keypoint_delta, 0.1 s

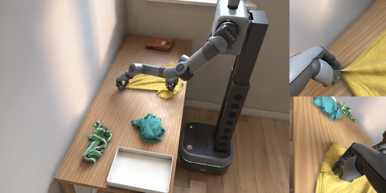R 205 1190 1421, 0 100 -1, -83 0 -56, 0, tips 14 45 122, 24 47 124, 6 50 125, -13 47 121. L -143 1185 1442, 0 100 0, 93 0 -36, 0, tips 18 -44 121, 24 -58 124, 6 -55 123, -13 -52 121. Base. Camera 1208, 1 66 75, 100 -1 0

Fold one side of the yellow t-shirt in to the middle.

R499499500503500500503500500t507528485i499482491m500488494r500500500 L500500500t504474486i498520491m500507497r500500500 B500500500
